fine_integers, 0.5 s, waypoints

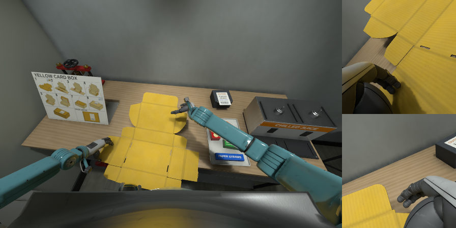R 548 -41 907, 32 75 -58, 73 -58 -35, 84, tips 15 -3 124, 21 96 125, 4 96 125. L 349 365 776, 2 -1 -100, -93 37 -2, 83, tips 15 3 124, 21 -96 125, 4 -95 125. Base. Head 0 54. Camera 103 -2 1481, 58 0 -81, 0 -100 0
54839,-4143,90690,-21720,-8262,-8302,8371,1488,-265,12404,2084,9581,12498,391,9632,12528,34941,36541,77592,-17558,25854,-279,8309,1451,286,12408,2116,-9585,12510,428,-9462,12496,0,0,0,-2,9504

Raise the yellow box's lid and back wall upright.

55931,471,89133,-22098,-6648,-8295,8428,1450,-262,12382,2075,9533,12556,386,9638,12529,33997,36519,76260,-17713,26203,292,6754,1355,-627,12611,2117,-9594,12507,431,-8268,12638,9,4,1,-2,9504
